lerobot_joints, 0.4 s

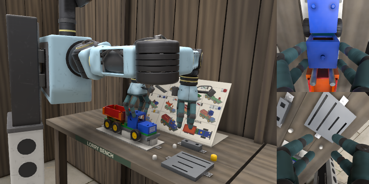R joints 114 84 -111 124 -86 91 -14, 375 -332 153, -1 1 -100, -58 -81 0, 32, tips 19 -24 131, 19 24 131, -19 24 131, -19 -24 131. L joints 91 5 -92 104 -90 88 -65, 329 -74 127, 1 0 -100, -96 -27 -1, 52, tips 18 34 131, 19 -34 131, -19 -34 131, -19 34 131. Torso joints 649. Base. Camera -141 -899 389, 49 85 -18, 87 -49 4
{"right_j1.pos": 113.8, "right_j2.pos": 84.0, "right_j3.pos": -111.4, "right_j4.pos": 124.2, "right_j5.pos": -85.7, "right_j6.pos": 90.6, "right_j7.pos": -14.5, "right_grip.pos": 29, "right_thumb_x.pos": 18.6, "right_thumb_y.pos": -24.4, "right_thumb_z.pos": 131.0, "right_index_x.pos": 18.6, "right_index_y.pos": 23.7, "right_index_z.pos": 131.4, "right_middle_x.pos": -18.6, "right_middle_y.pos": 23.8, "right_middle_z.pos": 131.3, "right_ring_x.pos": -18.6, "right_ring_y.pos": -23.9, "right_ring_z.pos": 131.2, "left_j1.pos": 91.0, "left_j2.pos": 5.1, "left_j3.pos": -92.4, "left_j4.pos": 104.4, "left_j5.pos": -90.4, "left_j6.pos": 87.5, "left_j7.pos": -65.0, "left_grip.pos": 46, "left_thumb_x.pos": 18.4, "left_thumb_y.pos": 33.7, "left_thumb_z.pos": 130.7, "left_index_x.pos": 18.6, "left_index_y.pos": -34.2, "left_index_z.pos": 130.9, "left_middle_x.pos": -18.6, "left_middle_y.pos": -34.0, "left_middle_z.pos": 131.1, "left_ring_x.pos": -18.6, "left_ring_y.pos": 33.9, "left_ring_z.pos": 131.0, "t1.pos": 649.0, "forward.pos": 0.0, "left.pos": 0.0, "turn_left.pos": 0.0}

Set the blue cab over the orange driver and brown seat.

{"right_j1.pos": 103.9, "right_j2.pos": 63.9, "right_j3.pos": -116.0, "right_j4.pos": 90.6, "right_j5.pos": -76.5, "right_j6.pos": 77.6, "right_j7.pos": -12.4, "right_grip.pos": 31, "right_thumb_x.pos": 18.6, "right_thumb_y.pos": -25.9, "right_thumb_z.pos": 131.0, "right_index_x.pos": 18.6, "right_index_y.pos": 25.3, "right_index_z.pos": 131.3, "right_middle_x.pos": -18.6, "right_middle_y.pos": 25.8, "right_middle_z.pos": 131.2, "right_ring_x.pos": -18.6, "right_ring_y.pos": -25.8, "right_ring_z.pos": 131.2, "left_j1.pos": 91.1, "left_j2.pos": 5.1, "left_j3.pos": -92.3, "left_j4.pos": 104.5, "left_j5.pos": -90.3, "left_j6.pos": 87.6, "left_j7.pos": -64.9, "left_grip.pos": 62, "left_thumb_x.pos": 18.4, "left_thumb_y.pos": 44.2, "left_thumb_z.pos": 130.7, "left_index_x.pos": 18.6, "left_index_y.pos": -44.7, "left_index_z.pos": 131.0, "left_middle_x.pos": -18.6, "left_middle_y.pos": -44.6, "left_middle_z.pos": 131.2, "left_ring_x.pos": -18.6, "left_ring_y.pos": 44.3, "left_ring_z.pos": 131.1, "t1.pos": 650.4, "forward.pos": -0.1, "left.pos": -0.2, "turn_left.pos": 0.0}
